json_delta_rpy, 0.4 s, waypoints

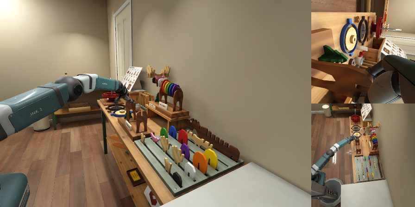R 677 -610 967, 3 -77 -64, 100 5 -2, 4, tips 15 36 125, 24 55 125, 6 55 126. Base. Camera -354 -258 1254, 85 -45 -26, -46 -89 3

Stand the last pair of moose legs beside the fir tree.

{"arm": {"position": {"x": 1.0, "y": 0.4, "z": -4.5}, "rotation": {"roll": -0.1, "pitch": 0.0, "yaw": 0.0}, "grip": 0.00, "thumb": {"thumb_x": 0.3, "thumb_y": 11.0, "thumb_z": -3.2}, "index": {"index_x": -1.1, "index_y": -5.1, "index_z": -1.8}, "middle": {"middle_x": -0.5, "middle_y": -6.0, "middle_z": -2.6}}, "base": {"forward": -0.1, "left": 0.0, "turn_left": 0.0}}
